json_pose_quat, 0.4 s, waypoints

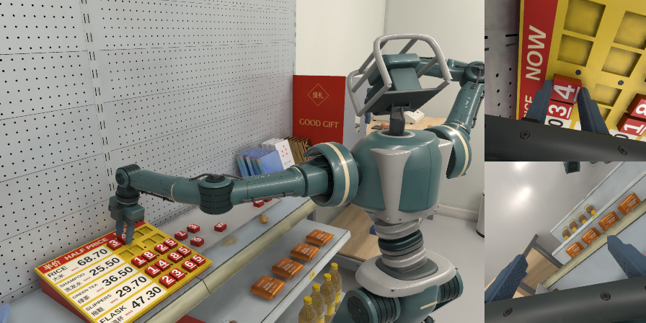R 347 -231 1262, 0 0 -100, 0 100 0, 110. L 330 758 1004, 17 17 -97, -83 -50 -23, 35. Base. Camera -777 798 1561, 89 -35 -30, -38 -92 -4
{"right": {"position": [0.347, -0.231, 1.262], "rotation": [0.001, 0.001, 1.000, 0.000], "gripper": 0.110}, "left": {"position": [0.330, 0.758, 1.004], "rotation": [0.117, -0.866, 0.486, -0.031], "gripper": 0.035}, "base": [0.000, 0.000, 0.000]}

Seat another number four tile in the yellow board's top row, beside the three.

{"left": {"position": [0.331, 0.760, 0.998], "rotation": [0.079, -0.867, 0.490, -0.039], "gripper": 0.025}}
